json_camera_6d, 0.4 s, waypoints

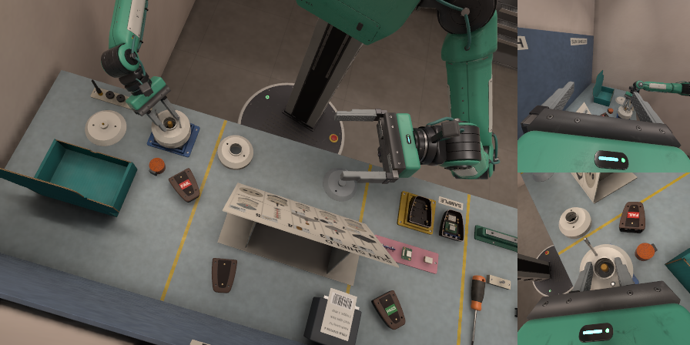R -263 -150 1006, 43 65 63, -64 71 -29, 42. L 156 -50 621, -100 -1 -3, -1 -93 38, 110. Base. Camera 1030, 11 -32 -94
{"right": {"position": [-0.263, -0.150, 1.006], "rotation": [0.640, 0.276, -0.717, -0.637, 0.713, -0.294], "gripper": 0.042}, "left": {"position": [0.156, -0.050, 0.621], "rotation": [0.033, -0.380, -0.925, -0.006, -0.925, 0.380], "gripper": 0.110}, "base": [0.000, 0.000, 0.000]}

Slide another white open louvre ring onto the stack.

{"right": {"position": [-0.263, -0.147, 1.012], "rotation": [0.640, 0.276, -0.717, -0.638, 0.712, -0.295], "gripper": 0.032}, "left": {"position": [0.156, -0.050, 0.621], "rotation": [0.034, -0.381, -0.924, -0.006, -0.925, 0.381], "gripper": 0.110}, "base": [0.000, 0.000, 0.000]}
